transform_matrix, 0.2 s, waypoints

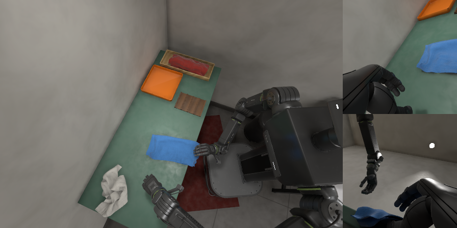R 392 -47 815, 98 18 -3, 3 1 100, 25, tips 13 19 104, 18 56 105, 3 57 105, -10 56 102, -23 57 92. L 610 86 942, -1 0 -100, -65 76 0, 27, tips 13 -20 104, 18 -59 105, 4 -59 105, -11 -59 102, -24 -60 92. Base. Camera 533 107 1783, -2 -39 -92, -100 6 -1
right matrix: -0.183 0.034 0.982 0.392 0.983 0.007 0.183 -0.047 0.000 0.999 -0.034 0.815; gripper: 0.025; thumb: 0.013 0.019 0.104; index: 0.018 0.056 0.105; middle: 0.003 0.057 0.105; ring: -0.010 0.056 0.102; little: -0.023 0.057 0.092
left matrix: -0.764 -0.646 -0.006 0.610 -0.646 0.764 -0.003 0.086 0.007 0.001 -1.000 0.942; gripper: 0.027; thumb: 0.013 -0.020 0.104; index: 0.018 -0.059 0.105; middle: 0.004 -0.059 0.105; ring: -0.011 -0.059 0.102; little: -0.024 -0.060 0.092
base: 0.000 0.000 0.000

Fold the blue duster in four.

right gripper: 0.017; thumb: 0.013 0.023 0.104; index: 0.018 0.051 0.105; middle: 0.003 0.052 0.105; ring: -0.010 0.051 0.102; little: -0.023 0.052 0.092
left matrix: -0.765 -0.644 -0.006 0.609 -0.644 0.765 -0.003 0.086 0.007 0.002 -1.000 0.941; middle: 0.004 -0.060 0.105; little: -0.023 -0.061 0.092
